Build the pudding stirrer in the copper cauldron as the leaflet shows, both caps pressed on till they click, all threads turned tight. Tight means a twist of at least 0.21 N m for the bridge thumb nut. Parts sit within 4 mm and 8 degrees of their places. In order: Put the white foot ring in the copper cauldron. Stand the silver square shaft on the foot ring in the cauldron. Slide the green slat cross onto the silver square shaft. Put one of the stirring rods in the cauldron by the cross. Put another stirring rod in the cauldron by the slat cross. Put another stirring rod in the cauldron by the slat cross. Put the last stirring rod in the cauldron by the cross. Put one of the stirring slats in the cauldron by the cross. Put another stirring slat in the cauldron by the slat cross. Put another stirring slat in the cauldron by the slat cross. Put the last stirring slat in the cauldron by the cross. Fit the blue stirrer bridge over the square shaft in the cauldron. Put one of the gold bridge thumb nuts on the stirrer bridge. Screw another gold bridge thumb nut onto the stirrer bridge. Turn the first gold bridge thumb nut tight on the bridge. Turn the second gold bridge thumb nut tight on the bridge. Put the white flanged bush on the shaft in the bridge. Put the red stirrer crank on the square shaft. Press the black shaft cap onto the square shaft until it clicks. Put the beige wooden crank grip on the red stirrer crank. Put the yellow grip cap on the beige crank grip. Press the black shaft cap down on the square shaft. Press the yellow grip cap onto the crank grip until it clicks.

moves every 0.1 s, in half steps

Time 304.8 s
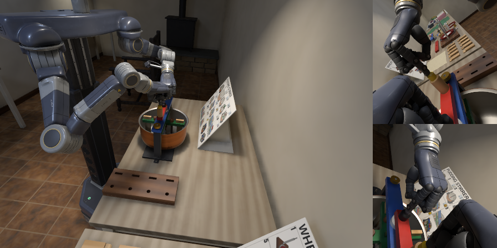C535 R480604437517597518564475573000t521544580i518546624m506544574r490540566l478539560e406606370 L481613460502596472493528596000t521456580i517453624m507457574r490460566l478461560e471587573

R501498495
R501488495 L497530499i499494501
R501476497 L498522501
R500466500 L498510501i499493501
R500462500i500502501 L497498499i499493502
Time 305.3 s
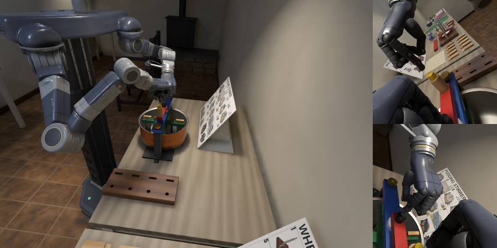C535 R480599436516597518564476573000t521544580i518545623m506544574r490540566l478539560e409603369 L481613460501597475493526596000t521456580i517453624m507457574r490460566l478461560e472587573

R498472501 L497482499i499492502e517480497
L497466499i499492502
Ri499502501 L494464501i500499500
L494470501i500502499
L497482499i500502499
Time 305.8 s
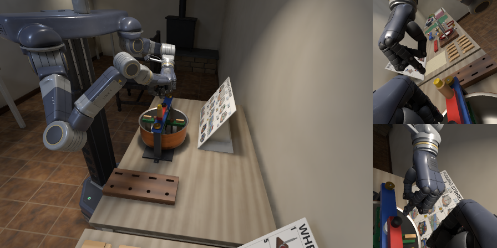C535 R480595437516597518564476573000t521544580i517547624m506544574r490540566l478539560e411600368 L481606460501597476493524597000t521456580i517453624m507457574r490460566l478461560e476582572

Li500498501
Li500498501
hold
hold
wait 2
R497502499 L498502501
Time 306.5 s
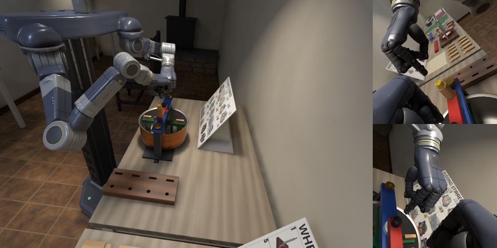C535 R480595437516597518564476573000t521544580i517547624m506544574r490540566l478539560e411600368 L481605460501597476493524597000t521456580i518452625m507457574r490460566l478461560e476581572

hold
hold
R490494490 L502492511
R478484478 L508482526
R466468462 L515470547
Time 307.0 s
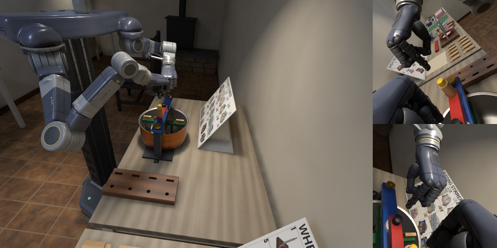C535 R478594434516597518564476573000t521544580i517547624m506544574r490540566l478539560e410600367 L483603462501597476493524597000t521456580i518452625m507457574r490460566l478461560e473581574

R455458445e468482472 L522458566
R448452438e461478469 L525452576
R444450435e462478474 L526450577
R447450436e465478476 L527450575
R452454440e469478479 L527454570
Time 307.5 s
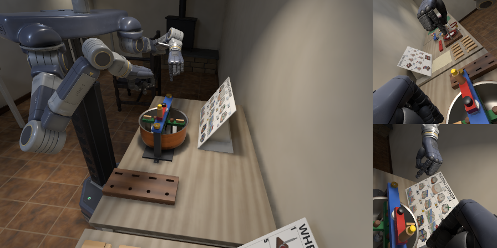C535 R465581418517597518564475573000t521544580i517547624m506544574r490540566l478539560e399595360 L490590482502597475493525597000t521456580i518452625m507457574r490460566l478461560e458580582

R462466455 L519466554
R477478472 L510480533e496504500
R489490488 L505490516e502508499
Le505504497
R497500499
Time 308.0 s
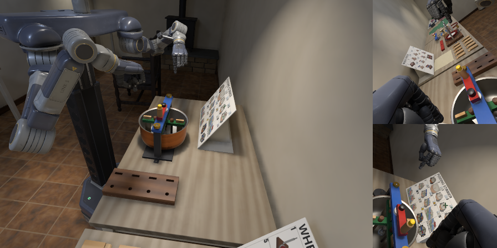C535 R459575411517597518564475573000t521544580i517547624m506544574r490540566l478539560e396593358 L494585490501597475493525597000t521456580i518452625m507457574r490460566l478461560e456580583

hold
hold
Lt500500508i499491502m499500504r500500501
Lt498508530i499473505m499497521r500502513l501502505
Lt496532542i501454502m498475542r499489539l500500526
Lt495551534i503454499m498451544r497453554l497475546
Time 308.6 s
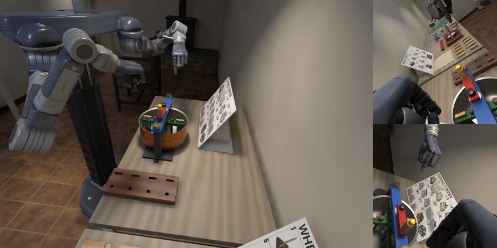C535 R459576411516597518564476573000t521544580i517547624m506544574r490540566l478539560e396593358 L494585490501597476493524597008t519464609i517429629m505453597r490462582l479464568e456580583

Lt497546515i504470497m499442528r498435540l493445540
Lt498528500i503482495m500465510r499452516l494442518
Lt499511497i502492497m500481500r500475500l498462498
Lr500489498l500482493
Lt500502500i500498500l500490495
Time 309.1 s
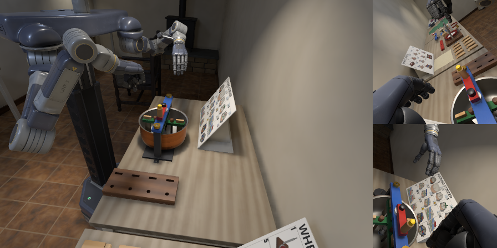C535 R459576411516597518564476573000t521544580i517547624m506544574r490540566l478539560e396593358 L494585490501597476493524597096t515511623i521395624m504396625r488397622l472401605e456580583

Lm500498500l500495497
Ll500498499
hold
hold
Rt500500509i499511503m500500505r500500502
Rt498492529i499525505m499503523r500498515l501498507
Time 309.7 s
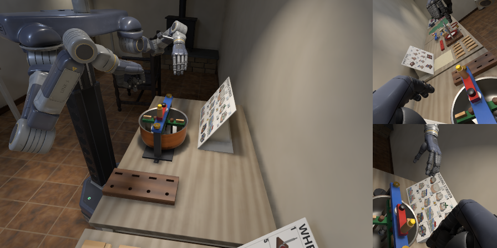C535 R459576411516597518564476573000t521544582i517549625m506544575r490540566l478539560e396593358 L494585490501597476493524597096t515512623i521394624m504394625r487393621l472396602e456580583

Rt496467542i502547502m498526543r499510540l500502529
Rt495450533i504545498m498550543r497549553l497528547
Rt496456515i503531496m499558526r498566538l492557538
Rt498472500i503516496m500534508r499554514l494562513
Rt499488498m500518500r500524499l498536496
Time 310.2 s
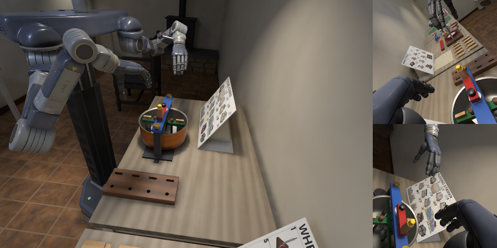C535 R459576411516597518564476573093t515494624i520603625m504600625r488598623l472588609e396593358 L494585490501597476493524597096t515512623i521394624m504394625r487393621l472396602e456580583

Rr500508498l501513495
Rl501507496
hold
Rr500501500
hold
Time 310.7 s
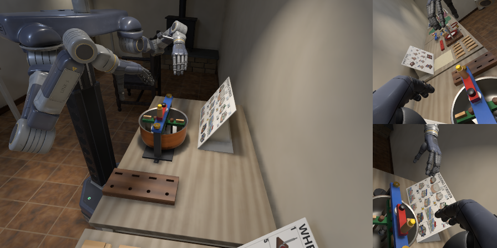C535 R459576411516597518564476573096t515488623i521604625m504606625r487606621l473602604e396593358 L494585490501597476493524597096t515512623i521394624m504394625r487393621l472396602e456580583

hold
Rl499502499
hold
hold
hold
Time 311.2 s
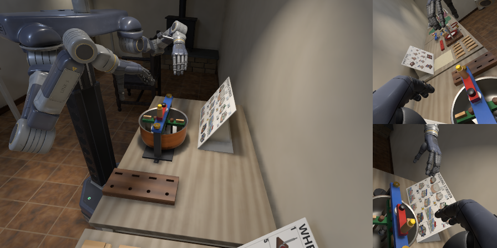C535 R459576411516597518564476573096t515488623i521604625m504606625r487607621l472604602e396593358 L494585490501597476493524597096t515512623i521394624m504394625r487393621l472396602e456580583

done
